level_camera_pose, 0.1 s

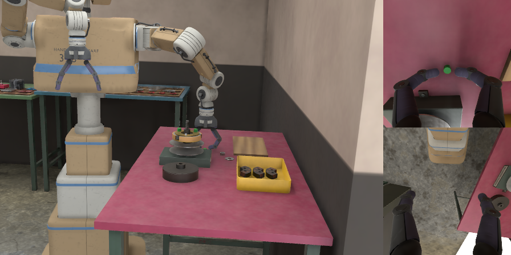R -406 233 1556, 0 100 0, 100 0 9, 126, tips 0 -74 146, 0 74 147. L 71 504 1715, 0 100 0, 100 0 -9, 28, tips 0 22 130, 0 -22 131. Base. Camera 513, 1 23 97, 100 -3 0
R398558639500600500600500509126t500500500i500500500 L518626679500600500600500491028t500500500i500500500 B500500500

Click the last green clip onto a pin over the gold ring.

L518627679500600500600500491028
